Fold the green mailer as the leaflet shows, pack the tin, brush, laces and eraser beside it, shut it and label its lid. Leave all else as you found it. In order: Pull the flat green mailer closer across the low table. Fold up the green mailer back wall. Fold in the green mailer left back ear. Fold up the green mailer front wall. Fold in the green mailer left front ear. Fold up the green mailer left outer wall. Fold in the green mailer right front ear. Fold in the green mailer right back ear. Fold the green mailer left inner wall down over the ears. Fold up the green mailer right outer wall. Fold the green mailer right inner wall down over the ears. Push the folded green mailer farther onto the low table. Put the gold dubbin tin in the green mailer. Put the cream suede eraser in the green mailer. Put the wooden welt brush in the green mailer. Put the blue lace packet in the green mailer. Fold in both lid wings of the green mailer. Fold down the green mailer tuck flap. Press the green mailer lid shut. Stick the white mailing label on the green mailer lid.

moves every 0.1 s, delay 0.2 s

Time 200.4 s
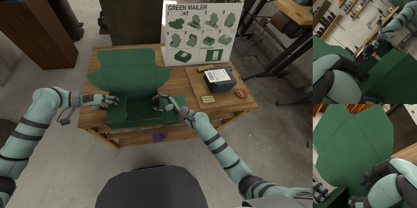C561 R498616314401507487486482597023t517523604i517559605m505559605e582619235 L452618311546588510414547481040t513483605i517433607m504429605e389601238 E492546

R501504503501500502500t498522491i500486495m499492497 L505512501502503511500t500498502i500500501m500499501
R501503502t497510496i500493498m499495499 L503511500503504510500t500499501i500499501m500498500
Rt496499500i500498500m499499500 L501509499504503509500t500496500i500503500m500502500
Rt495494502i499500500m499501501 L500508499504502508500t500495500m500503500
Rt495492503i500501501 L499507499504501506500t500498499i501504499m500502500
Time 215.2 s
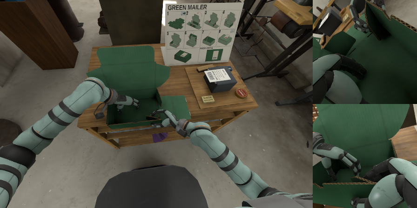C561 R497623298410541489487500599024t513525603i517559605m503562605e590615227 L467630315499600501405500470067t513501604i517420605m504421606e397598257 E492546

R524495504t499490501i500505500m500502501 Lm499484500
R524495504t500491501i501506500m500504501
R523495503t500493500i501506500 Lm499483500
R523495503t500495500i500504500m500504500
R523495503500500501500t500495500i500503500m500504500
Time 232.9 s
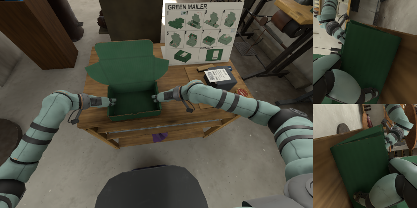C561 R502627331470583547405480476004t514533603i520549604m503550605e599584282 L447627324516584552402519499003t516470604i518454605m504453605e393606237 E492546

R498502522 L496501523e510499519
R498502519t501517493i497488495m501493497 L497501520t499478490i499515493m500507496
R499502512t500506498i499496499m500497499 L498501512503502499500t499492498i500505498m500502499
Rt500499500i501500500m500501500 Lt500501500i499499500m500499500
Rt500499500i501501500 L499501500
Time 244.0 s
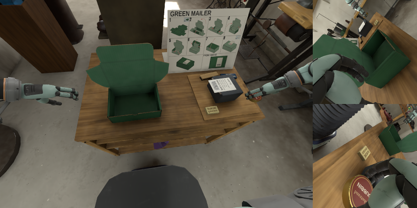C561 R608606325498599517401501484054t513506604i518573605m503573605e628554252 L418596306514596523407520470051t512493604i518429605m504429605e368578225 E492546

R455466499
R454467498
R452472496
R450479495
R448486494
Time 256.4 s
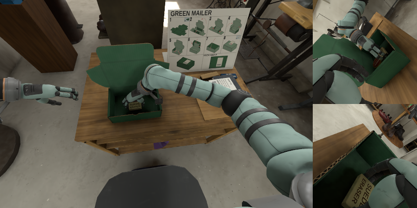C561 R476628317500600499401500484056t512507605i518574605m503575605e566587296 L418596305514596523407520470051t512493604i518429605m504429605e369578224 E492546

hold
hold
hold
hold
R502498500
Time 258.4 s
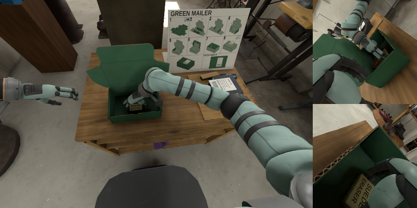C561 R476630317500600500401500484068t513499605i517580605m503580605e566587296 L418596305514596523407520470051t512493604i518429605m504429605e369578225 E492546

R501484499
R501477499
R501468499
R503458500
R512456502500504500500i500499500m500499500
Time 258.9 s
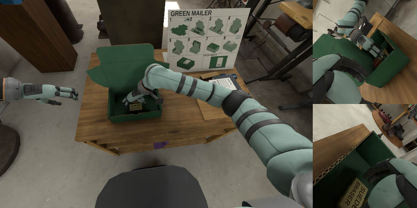C561 R476620317500600500401500484068t513499604i517580605m503580605e567582299 L418596305514596523407520470051t512493604i518429605m504429605e369578225 E492546

R527461505500510499500
R539466507499514499500t500503500i500498500
R545470508499515499500t500508501i500495501m500498500
R547474508499516499500t500502500i500498500m500499500
R549479508498518499500t500499500i501500500m500499500
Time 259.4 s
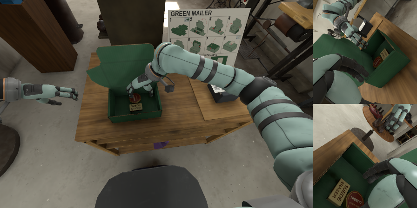C561 R489602319501600500400501500066t513501605i517578605m503579605e583569300 L419596305514596523407520470051t512493604i518429605m504429605e369578225 E492546

R550485509498518499500t500500499i501500500
R550491509499518498500t500499500i500501500m500499500
R550495508499518498500t500501500i500499500e535488475
R550497507499518498500t500499500m500498500
R551499508499518498500t500501500i499500500m500499500
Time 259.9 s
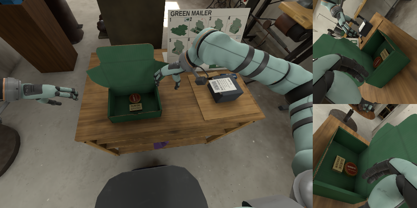C561 R518593325503600497407503536062t513502605i518576606m503578605e605559289 L418596305514596523407520470051t512493604i518429605m504429605e369578225 E492546

R550499508499518498500t500506500i500497500m500498500
R550499508499518498500t500501500i500499500m500499500
R550499509499518498500t500505500i500496500m500498500
R548502513500518498500t500499500i500499500
R545506521500517498500
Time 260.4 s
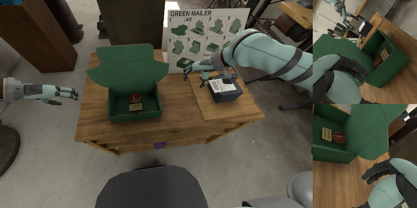C561 R543594329504600494423507563057t513505605i518574605m503576605e620548272 L418596306514596523407520470051t512493604i518429605m504429605e368578225 E492546

R540510529499516499500t500499500m500499500
R533514536499514499500
R528517541500512498500t500502500i500499500
R525518543500511498500t500506500i500496500m500498500
R523518543500511499500t500501500i500499500m500499500
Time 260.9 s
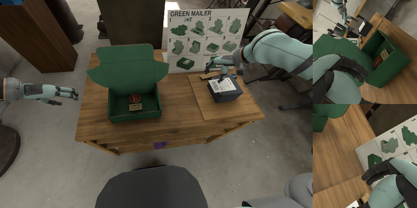C561 R565599344503600491445509583056t513505605i518573605m503574605e620550271 L418596306514596523407520470051t512493604i518429605m504429605e368578225 E492546

R522518542501511499500t500499500i500501500m500499500
R519516538501510498500
R515512530501508498500i500501500
R509507519501505499500
R503503507
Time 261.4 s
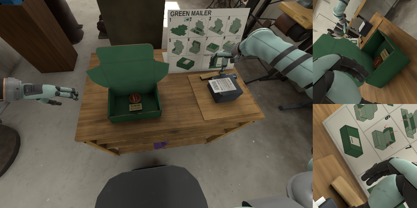C561 R577609366503599490463511592053t513507605i518572606m503573605e611559282 L418596305514596523407520470051t512493604i518429605m504429605e368578225 E492546

R499499501
hold
hold
hold
hold
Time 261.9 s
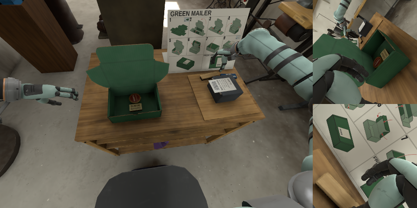C561 R579611370503599490466510593054t513507605i518573606m503573605e610560283 L418596305514596523407520470051t512493604i518429605m504429605e368578225 E492546

R499499499
hold
R499498499
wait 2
R497509498
R494520497
R495528498
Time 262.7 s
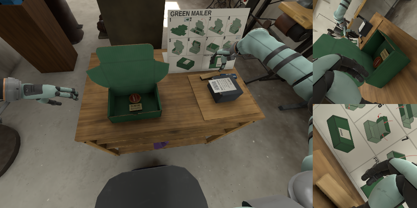C561 R579611370504599490466510593054t513507605i518573606m503573605e609561283 L418596305514596523407520470051t512493604i518429605m504429605e368578225 E492546

R497531498
R499527498
R500519499
R500509499
R500502499
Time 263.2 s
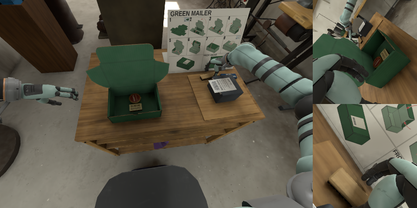C561 R577627369503599490466510593054t513507605i518573606m503573605e606569283 L418596305514596523407520470051t512493604i518429605m504429605e368578225 E492546

hold
Rt500502500i500498500m500497500
Rt500504500i500496500m500495500
Rt500504500i500496500m500495500
Rt500504500i500495500m500495500
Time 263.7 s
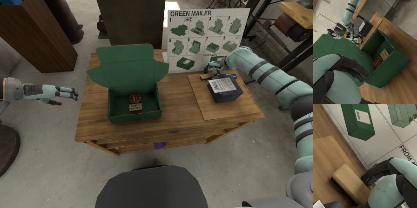C561 R577628370503599490466510593050t513508605i518571605m503570605e606569283 L418596305514596523407520470051t512493604i518429605m504429605e368578225 E492546

Rt500504500i500495500m500495500
Rt500504500i500495500m500495500
Rt500504500i500495500m500495500
Rt500504500i500495500m500495500
Rt500504500i500494500m500495500
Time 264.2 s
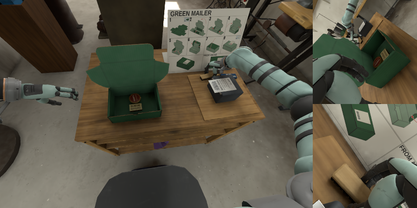C561 R577628370503599490466510593037t513514605i517563606m504563605e606569283 L418596305514596523407520470051t512493604i518429605m504429605e368578225 E492546

Rt500504500i500494500m500495500
Rt500505500i500494500m500495500
Rt499500500i500499500m500494500
Rt500503499i500497499m500499499
Rt500508499i500495499m500499499
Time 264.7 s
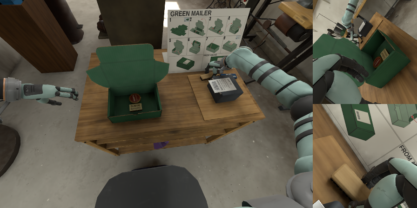C561 R577628370503599490466510593028t513516605i517557606m503556606e606569283 L418596305514596523407520470051t512493604i518429605m504429605e368578225 E492546

Rt501513497i500493498m500498498
Rt501513497i500493498
Rt501513497i500492498m500496499
hold
Rm500495499
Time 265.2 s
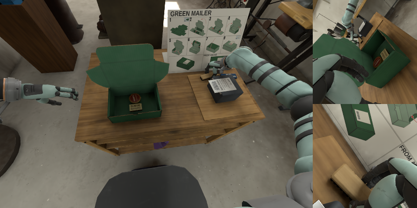C561 R577628370503599490466510593026t513518604i518557605m503557605e606569283 L418596305514596523407520470051t512493604i518429605m504429605e368578225 E492546

hold
hold
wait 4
R500486498
R500473498
R498463495500499500500
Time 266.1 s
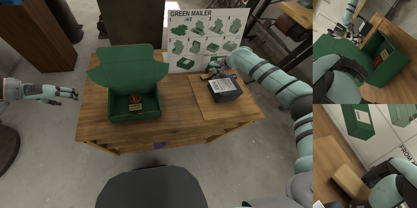C561 R577625369504599490466510593026t513518604i518556605m503556605e607568283 L418596305514596523407520470051t512493604i518429605m504429605e368578224 E492546

R495457490500498500500
R487459479500495500500
R480464468500492500500
R476468461499490500500
R475471458499489500500
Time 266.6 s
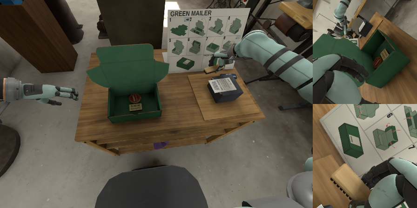C561 R571606361505600492459510591026t513518604i518556605m503556605e614557279 L418596305514596523407520470051t512493604i518429605m504429605e368578225 E492546

R474472458499489501500
R474472458499489501500
R472473459499489501500
R468475461499488501500
R460480468499486500500
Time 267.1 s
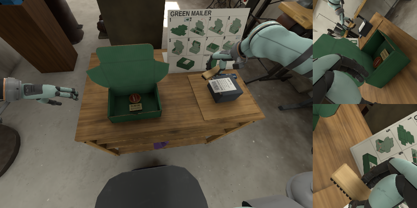C561 R557592339506600492442510581026t513518604i518556605m503556605e620546271 L418596306514596523407520470051t512493604i518429605m504429605e368578225 E492546

R453487475499484500500
R448493482499482501500
R446497488499481501500
R446498490499482501500
R446498489500482501500
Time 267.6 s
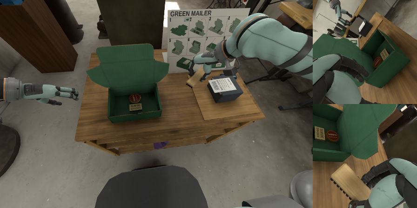C561 R532586327509599494420511559026t513518604i518556605m503556605e611550283 L418596306514596523407520470051t512493604i518429605m504429605e368578225 E492546

R446498489500482500500
R446499490500482500500
R446502490500482501500
R447505491500483501500
R449512494501484501500
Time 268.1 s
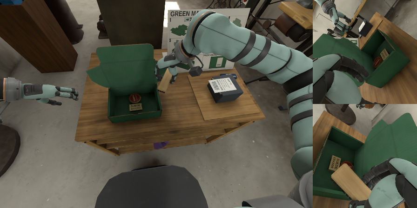C561 R502587322511599496405511528026t513518604i518556605m503556605e589556300 L418596305514596523407520470051t512493604i518429605m504429605e369578225 E492546

R452520496501484501500
R455526498500485501500
R456530499500486501500t502512498i499491498
R458532499501486501500
R461533499501487501500
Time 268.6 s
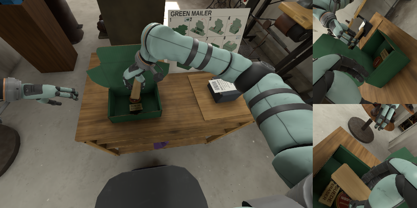C561 R475599321511599499401511499026t513518604i518556605m503556605e563565306 L418596305514596523407520470051t512493604i518429605m504429605e369578225 E492546

R472536500500491501500
R485539500500495501500
R496540500
R501538500
R502530500
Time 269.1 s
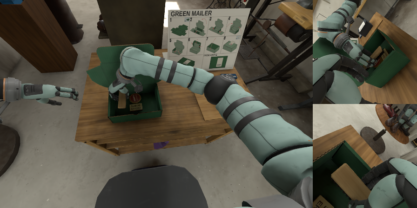C561 R461619321511599501402511483026t514518605i517556606m503556605e548576302 L419596305514596523407520470051t512493604i518429605m504429605e369578225 E492546

R501521499
R502510499
R502502499
hold
hold
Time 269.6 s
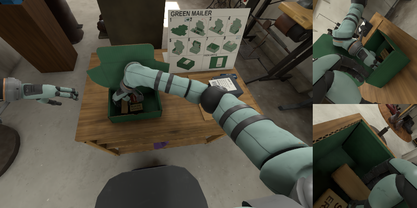C561 R461630321511599501402511484026t514518605i517556606m503556605e547582299 L419596305514596523407520470051t512493604i518429605m504429605e369578225 E492546

hold
Rt500512498i500492498
R501498500
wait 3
Rt500506499i500496499m500498499
Rt501500500i500499500m500499500
R502498499t500499500i500501500m500501500
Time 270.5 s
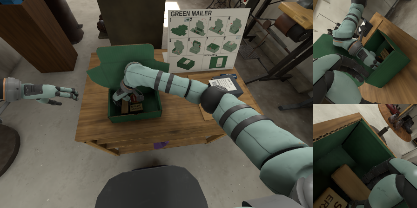C561 R462629321511599501402511484026t513518605i518556606m503556605e547582299 L419596305514596523407520470051t512493604i518429605m504429605e369578225 E492546

Rt500499500i500502500m500502500
Rt500499500i500503500m500503500
Rt500498500i500503500m500503500
Rt500497500i500505500m500505500
Rt499500500
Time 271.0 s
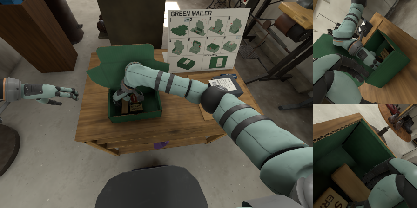C561 R462629321511599501402511484032t514515605i518559606m503559605e547582299 L419596305514596523407520470051t512493604i518429605m504429605e369578225 E492546

Rm500503500
hold
R501496499
R501491499
R501484499
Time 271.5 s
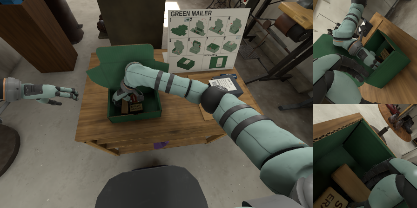C561 R462629321511599501402511484036t513515605i518563606m503563605e547582299 L419596305514596523407520470051t512493604i518429605m504429605e369578225 E492546

R501477499e500494504
R501468499e501489506
R503458500500501500500
R513455500500504501500m500501500
R528459499500509501500
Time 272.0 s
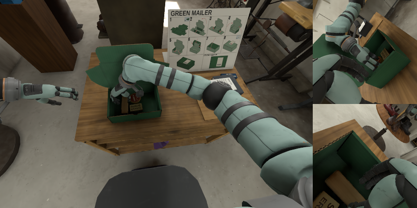C561 R462614321511599502402511485036t513515605i518563606m503563606e549575303 L419596305514596523407520470051t512493604i518429605m504429605e369578224 E492546

R540465500500512501500t500499500i500501500
R546469501500514501500
R548471501500515500500i500502500m500501500
R548472501500516500500
R549474501500516500500t500498500m500502500
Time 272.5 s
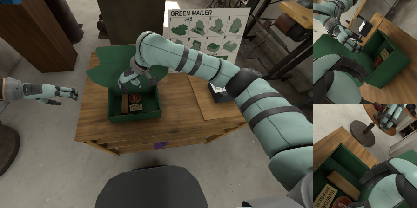C561 R480597321509600501400509504037t513514605i518564606m503564606e571565305 L419596305514596523407520470051t512493604i518429605m504429605e369578224 E492546

R551477502500517500500
R553484505500517501500i500501500m500502500
R555491506500517501500e545491475
R555495507500518500500t500498500i500502500
R555497508501518500500
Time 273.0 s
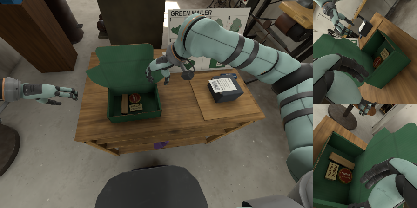C561 R507586323507600499407507535041t513513605i518566606m503567606e597556295 L418596305514596523407520470051t512493604i518429605m504429605e369578225 E492546

R555499509501518500500i500502500m500501500
R555499508500518500500
R554499508500518501500t500498500i500502500m500502500
R554499508501518501500
R554499508501518500500i500502500m500502500
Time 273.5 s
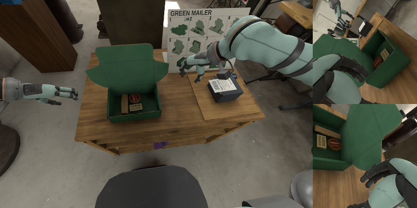C561 R536586328505600498424505565045t512511605i518568606m503568606e617547275 L418596305514596523407520470051t512493604i518429605m504429605e368578225 E492546

R554499508501518500500
R553500510501518500500t500498500m500502500
R552503513501518500500
R549508518501517500500i500501500
R544514525501516500500
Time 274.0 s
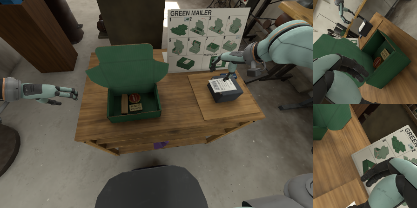C561 R566586333503600499450503587049t512509605i518570606m503570606e625532258 L418596305514596523407520470051t512493604i518429605m504429605e368578225 E492546

R538519530501514501500t500499500i500502500m500501500
R534523533501513501500
R532525535501513500500t500498500m500502500
R531525535501513500500
R530524535501512500500i500501500
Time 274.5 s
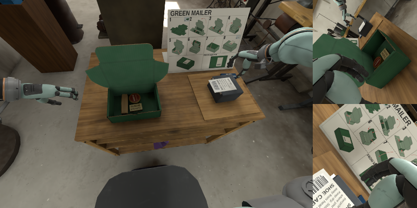C561 R590598351501600499478501598052t512507605i518572606m503572606e624542262 L418596305514596523407520470051t512493604i518429605m504429605e368578225 E492546

R529524534501512500500
R526521531501511499500
R521517525501509499500
R512511516501505499500
R503504507501502500500
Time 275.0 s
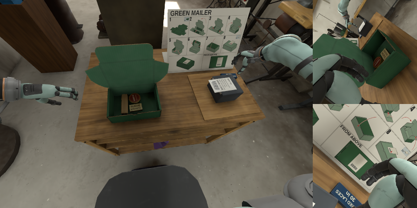C561 R605609367500600499498501600054t512506605i518573606m503573606e618556273 L418596305514596523407520470051t512493604i518429605m504429605e368578225 E492546

hold
hold
hold
hold
hold
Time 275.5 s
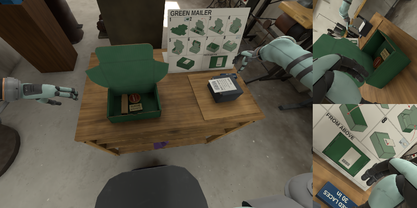C561 R607611370500600500501500600054t512506605i518573606m503573606e617558274 L418596305514596523407520470051t512493604i518429605m504429605e368578225 E492546

R498498499
R498498499
hold
hold
R500509499500497500500
R499521499500495500500
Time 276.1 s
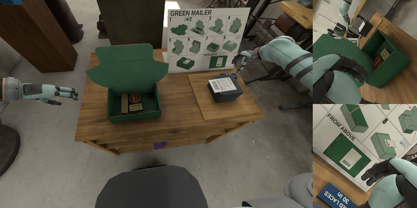C561 R606612370500600500500500600054t512506605i518573606m503573606e617558274 L418596305514596523407520470051t512493604i518429605m504429605e368578225 E492546

R499528500500495500500
R500530500
R500526499
R500519498
R500509498
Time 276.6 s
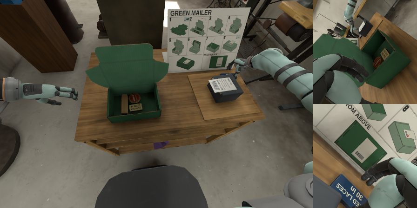C561 R606626371499600500495500600054t512506605i518573606m503573606e614566276 L418596305514596523407520470051t512493604i518429605m504429605e368578224 E492546

hold
R500499499
Ri500499500m500497500
Rt500502500i500497500m500495500
hold
Ri500496500m500495500
Rt500502500i500497500m500495500
